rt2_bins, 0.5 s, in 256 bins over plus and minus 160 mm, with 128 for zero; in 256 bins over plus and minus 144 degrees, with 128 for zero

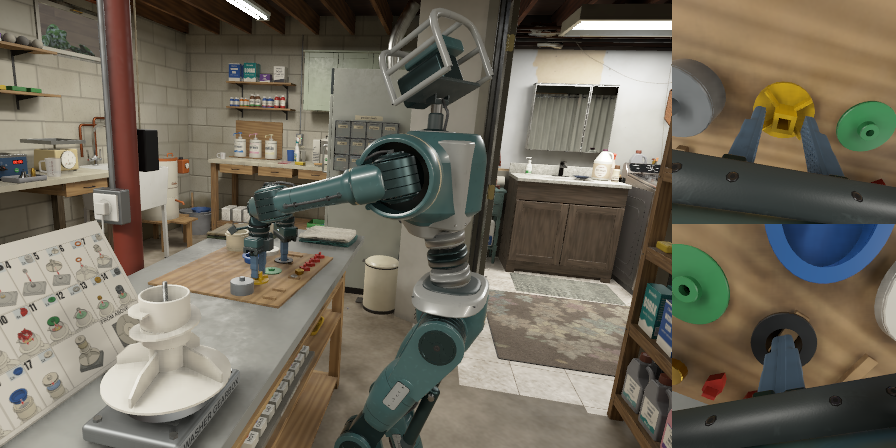R 568 -185 29, 0 0 -100, 80 -60 0, 0. L 541 13 39, 0 0 -100, 12 -99 0, 39. Base. Camera -212 1096 507, 40 -89 -22, -90 -42 5

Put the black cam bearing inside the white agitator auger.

0 128 128 128 128 128 128 218 128 128 128 128 128 128 254 128 128 128
